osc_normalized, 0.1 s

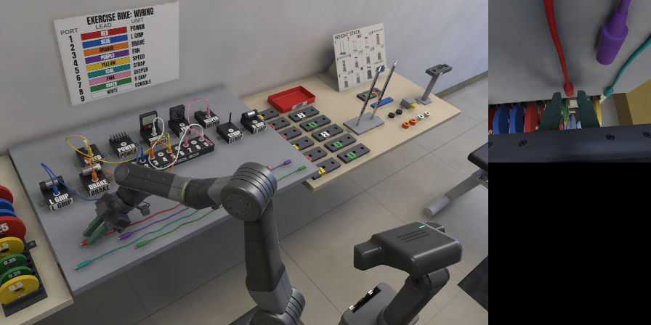R 512 349 26, 3 76 -65, -100 4 0, 22. Base. Camera -215 483 974, 54 -50 -68, -60 -79 12

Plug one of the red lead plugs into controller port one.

[0.000, 0.004, -0.016, 0.000, 0.000, 0.000, 0.60, 0.000, 0.000, 0.000]
